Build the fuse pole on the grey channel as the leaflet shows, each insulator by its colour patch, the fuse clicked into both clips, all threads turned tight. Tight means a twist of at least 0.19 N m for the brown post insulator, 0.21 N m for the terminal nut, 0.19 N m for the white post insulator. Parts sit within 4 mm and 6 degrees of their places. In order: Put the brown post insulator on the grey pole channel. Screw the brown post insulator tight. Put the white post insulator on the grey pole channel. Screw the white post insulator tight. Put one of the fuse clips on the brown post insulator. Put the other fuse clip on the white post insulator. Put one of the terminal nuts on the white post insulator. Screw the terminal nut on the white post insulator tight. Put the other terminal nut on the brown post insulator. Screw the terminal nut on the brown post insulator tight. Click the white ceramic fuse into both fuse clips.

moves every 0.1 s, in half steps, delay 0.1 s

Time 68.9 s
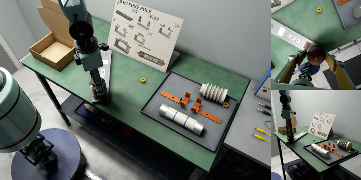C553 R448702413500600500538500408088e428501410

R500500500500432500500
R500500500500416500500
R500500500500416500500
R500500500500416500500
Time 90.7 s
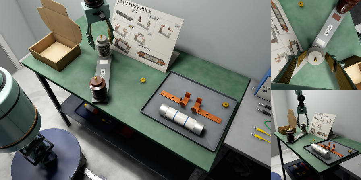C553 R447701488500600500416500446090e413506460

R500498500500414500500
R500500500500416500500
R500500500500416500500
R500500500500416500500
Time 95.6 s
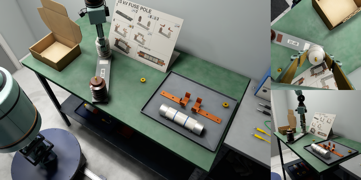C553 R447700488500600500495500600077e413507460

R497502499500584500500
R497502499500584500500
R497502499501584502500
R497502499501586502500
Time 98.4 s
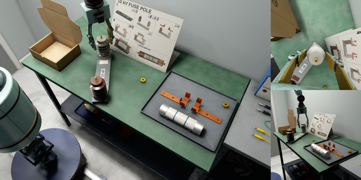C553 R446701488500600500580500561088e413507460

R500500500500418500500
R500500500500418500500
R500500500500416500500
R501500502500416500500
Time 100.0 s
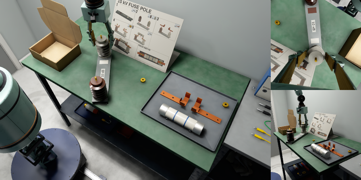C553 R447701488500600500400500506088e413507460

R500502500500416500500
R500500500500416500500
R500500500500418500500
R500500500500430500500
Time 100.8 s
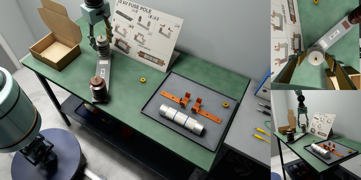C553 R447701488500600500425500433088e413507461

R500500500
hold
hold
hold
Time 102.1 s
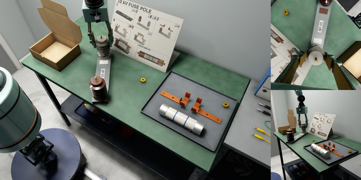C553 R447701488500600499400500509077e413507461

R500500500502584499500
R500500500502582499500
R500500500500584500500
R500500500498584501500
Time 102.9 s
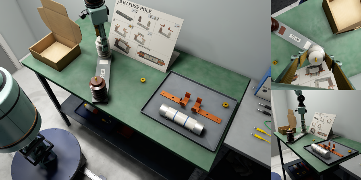C553 R447701488500600500474500596077e413507460

R500502500500582500500
R500502500499584498500
R500502500500584500500
R500502500501584502500
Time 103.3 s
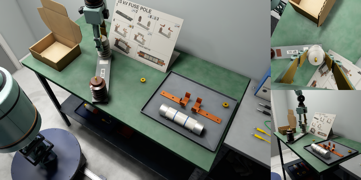C553 R447701488500600500534500594077e413507461

R500502500500582500500
R500502500499582498500
R500502500499582498500
R500502500503584501500
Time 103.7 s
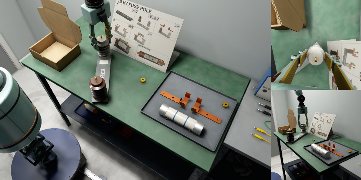C553 R447701488501600499581500558076e413507461

R500502500503584501500
R500502500500584500500
R500502500497584499500
R500502500500584500500
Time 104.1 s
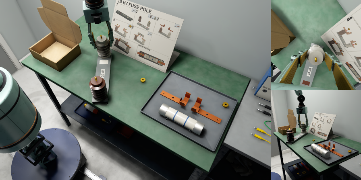C553 R447701488500600499600500501076e413507461

R500502500502584499500
R500502500502582499511
R500502500500562500500
R500502500500530500500
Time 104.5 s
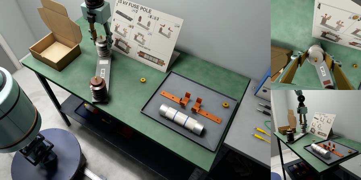C553 R447701488500600500583500445076e413507460

hold
hold
hold
R500500500500494500500
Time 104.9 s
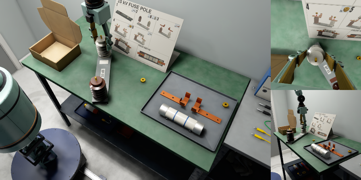C553 R447701488500600500579500439088e413507460

R500500500500466500500
R500500500500434500500
R500500500500418500500
R500500500500416500500
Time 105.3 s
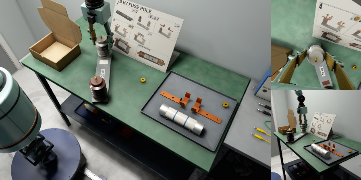C553 R447701488500600500597500474087e413507460

R500500500500418500500
R500500500500418500500
R500500500500416500500
R500500500500416500500
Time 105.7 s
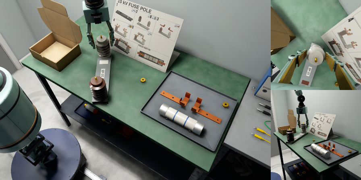C553 R447701488500600500594500534087e413507460

R500500500500418500500
R500500500500416500500
R500500500500416500500
R500500500500418500500
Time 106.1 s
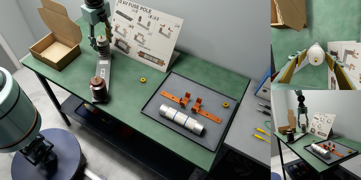C553 R447701488500600500558500582087e413507461

R500500500500418500500
R500500500500416500500
R500500500500416500500
R500500500500418500500
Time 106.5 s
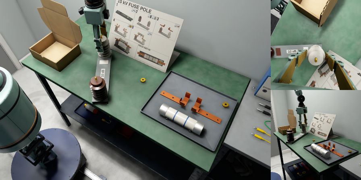C553 R447701488500600500501500600087e413507461

R500500500500418500500
R500500500500416500500
R500500500500416500500
R500500500500418500500
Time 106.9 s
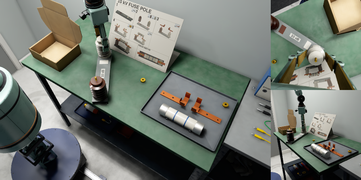C553 R447701488500600500443500582087e413507460

R500500500500418500500
R500500500500416500500
R500500500500416500500
R500500500500418500500
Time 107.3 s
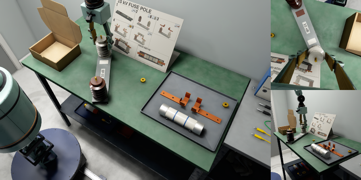C553 R447701488500600500406500535087e413507460

R500500500500418500500
R500500500500416500500
R500500500500416500500
R500500500500416500500
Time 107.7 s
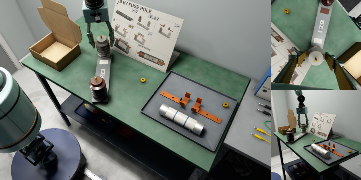C553 R447701488500600500403500476087e413507460

R500500500500416500500
R500500500500430500500
R500500500500462500500
hold
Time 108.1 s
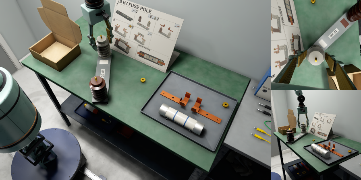C553 R446701488500600500425500434087e413507460

hold
R500500500500502500486
hold
hold
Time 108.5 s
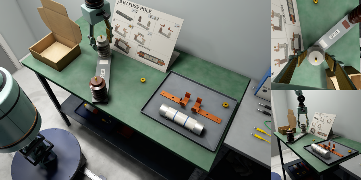C553 R446701488500600500425500434085e413507460

hold
hold
hold
R500500500500512500496
R500500500500542500500
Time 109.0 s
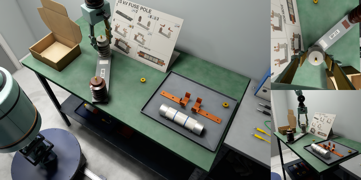C553 R447701488500600500423500436076e413507460

R500500500500570500500
R500500500500582500500
R500500500500584500500
R500500500500584500500
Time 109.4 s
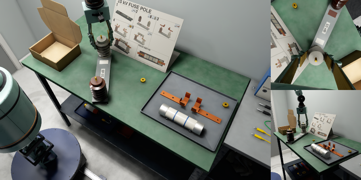C553 R447701488500600500401500486076e413507460

R500500500500584500500
R500500500500582500500
R500500500500582500500
R500500500500582500500
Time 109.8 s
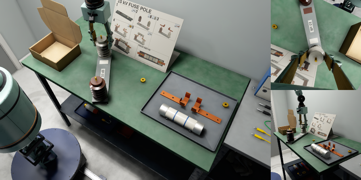C553 R447701488500600500411500545076e413507460

R500500500500582500500
R500500500500582500500
R500500500500584500500
R500500500500584500500
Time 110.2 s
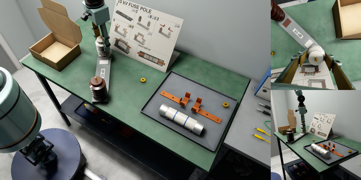C553 R447701488500600500453500588076e413507460

R500500500500582500500
R500500500500582500500
R498500501500584500500
R498500501500584500500
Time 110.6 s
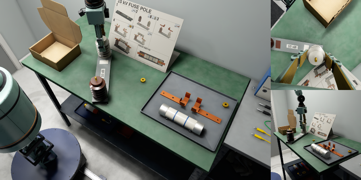C553 R447701488500600500512500599076e413507461

R500500500500582500500
R500500500501582502500
R500500500500584500500
R500500500500584500500
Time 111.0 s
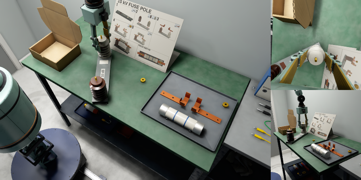C553 R447701488500600500567500574076e413507460

R498500501499582498500
R498500501500582500500
R498500501501582502500
R500500500503582501500
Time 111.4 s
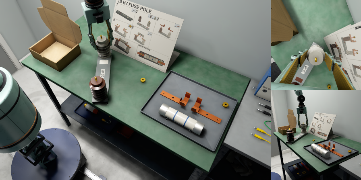C553 R447701488500600499597500523076e413507461

R500500500502582499500
R500500500499584498500
R500502500497582499500
R500502500500582500512
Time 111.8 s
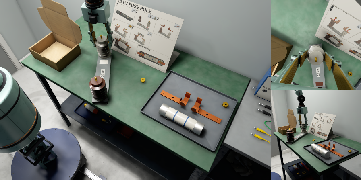C553 R447701488500600499593500463076e413507461

R500502500502560499500
R500502500502528499500
hold
R500498500500500500500
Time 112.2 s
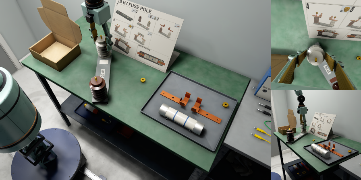C553 R447702488500600500579500439088e413507461

hold
hold
hold
R500502500500466500500
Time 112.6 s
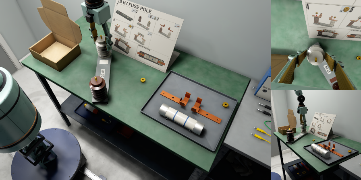C553 R447702488500600500579500439088e413507461

R500500500500432500500
R500500500500416500500
R500500500500416500500
R500500500500416500500
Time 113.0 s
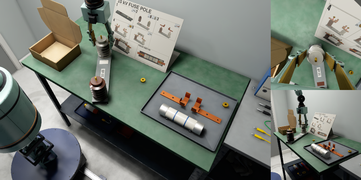C553 R447702488500600500599500489088e413507461

R501500502500416500500
R500500500500416500500
R500502500500416500500
R500500500500418500500
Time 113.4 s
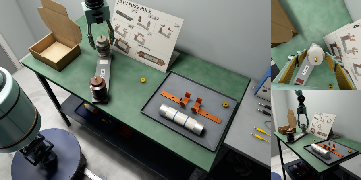C553 R447702488500600500588500548088e413507461

R500500500500418500500
R500500500500418500500
R500500500498416501500
R500500500498416501500
